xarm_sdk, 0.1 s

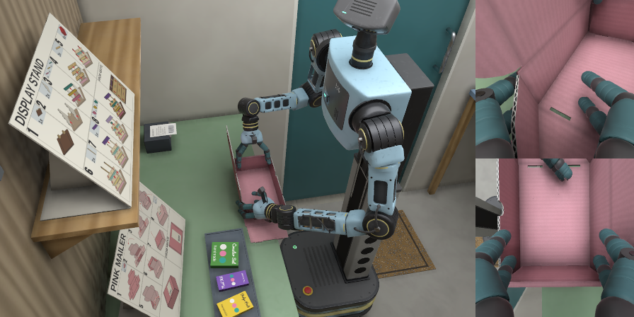R 358 -120 912, 0 43 -90, 100 0 0, 103, tips 19 -59 131, 19 60 131, -19 59 131, -19 -59 131. L 407 33 853, 47 -75 -45, -86 -50 -8, 61, tips 18 39 131, 19 -39 131, -19 -39 131, -19 39 131. Base. Camera 569 1006 2068, -9 -70 -70, -99 15 -2
right.set_servo_cartesian([357.8, -120.1, 912.3, -179.9, -25.7, 90.1])
right.set_gripper_position(784)
right.move_thumb(18.5, -59.1, 131.1)
right.move_index(18.6, 60.1, 131.2)
right.move_middle(-18.6, 58.7, 130.8)
right.move_ring(-18.6, -59.1, 131.1)
left.set_servo_cartesian([407.4, 33.0, 853.3, -169.6, -62.5, -69.4])
left.set_gripper_position(467)
left.move_thumb(18.5, 38.7, 131.0)
left.move_index(18.6, -39.0, 131.1)
left.move_middle(-18.6, -39.0, 131.2)
left.move_ring(-18.6, 39.2, 130.9)
base.move(0.0, 0.0, 0.0)

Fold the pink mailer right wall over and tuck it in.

right.set_servo_cartesian([358.5, -109.0, 873.3, -180.0, -27.9, 90.2])
right.set_gripper_position(703)
right.move_thumb(18.5, -57.1, 131.1)
right.move_index(18.6, 57.1, 131.2)
right.move_middle(-18.6, 56.7, 130.8)
right.move_ring(-18.6, -57.1, 131.1)
left.set_servo_cartesian([404.8, 32.1, 841.5, -165.4, -61.0, -73.8])
left.move_thumb(18.5, 38.0, 131.0)
left.move_index(18.6, -38.1, 131.1)
left.move_middle(-18.6, -39.5, 131.4)
left.move_ring(-18.6, 54.6, 130.4)
base.move(-0.1, 0.1, 0.0)
